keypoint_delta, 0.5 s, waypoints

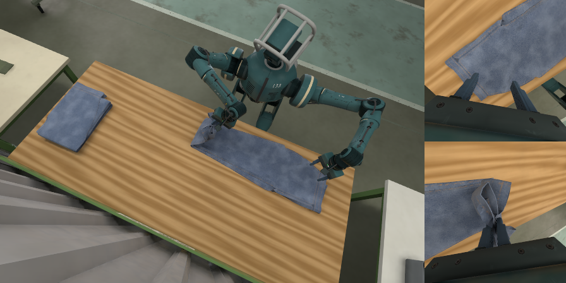R 88 925 488, -37 91 16, -84 -41 36, 9. L 588 932 248, -13 99 -4, -29 0 96, 70. Base. Camera 1112, 7 92 39, 100 -8 0

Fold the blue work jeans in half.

R560537474468484515478482511 L500500500 B500500500
